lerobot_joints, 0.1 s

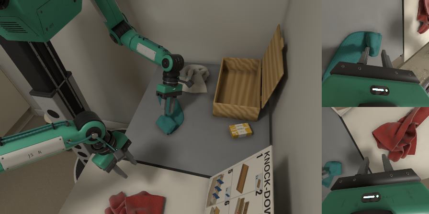R joints 8 62 -46 119 33 -65 71, 425 -340 974, 30 0 -96, -29 -95 -9, 40. L joints 10 7 -34 87 39 -78 1, 456 -16 893, -7 -51 -86, -47 -74 47, 37. Torso joints 912. Camera 706 -623 1616, -29 63 -72, 95 28 -13
{"right_j1.pos": 8.2, "right_j2.pos": 61.7, "right_j3.pos": -46.0, "right_j4.pos": 118.9, "right_j5.pos": 32.6, "right_j6.pos": -65.2, "right_j7.pos": 70.5, "right_grip.pos": 36, "left_j1.pos": 10.0, "left_j2.pos": 7.2, "left_j3.pos": -33.9, "left_j4.pos": 87.1, "left_j5.pos": 39.4, "left_j6.pos": -78.4, "left_j7.pos": 1.3, "left_grip.pos": 34, "t1.pos": 912.4}

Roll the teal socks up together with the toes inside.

{"right_j1.pos": 8.2, "right_j2.pos": 61.7, "right_j3.pos": -46.0, "right_j4.pos": 118.9, "right_j5.pos": 32.6, "right_j6.pos": -65.3, "right_j7.pos": 70.5, "right_grip.pos": 36, "left_j1.pos": 10.4, "left_j2.pos": 4.8, "left_j3.pos": -42.9, "left_j4.pos": 90.5, "left_j5.pos": 19.1, "left_j6.pos": -81.4, "left_j7.pos": 13.2, "left_grip.pos": 34, "t1.pos": 912.3}
